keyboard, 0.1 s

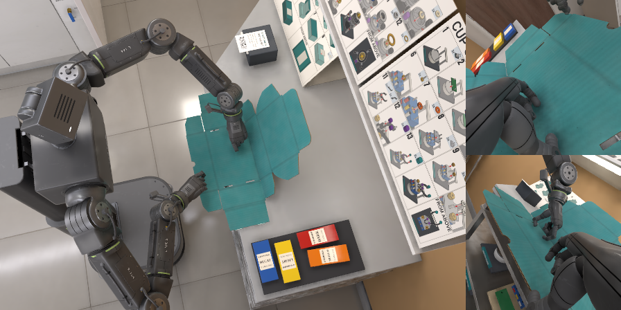R -136 1511 456, 25 92 29, 59 -38 71, 31, tips 13 10 94, 13 70 96, 5 37 62, -9 34 55, -18 33 50. L -15 1532 628, -2 100 6, -26 -7 96, 28, tips 13 -11 92, 13 -66 91, 5 -37 63, -8 -33 55, -18 -33 50. Base. Camera 1534, -1 94 35, 100 1 0

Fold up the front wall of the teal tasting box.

R> f9 w3 e1 x23 thumb 0 -6 0 index 0 5 -1 middle 0 0 1 ring 0 0 1 L> f1 z4
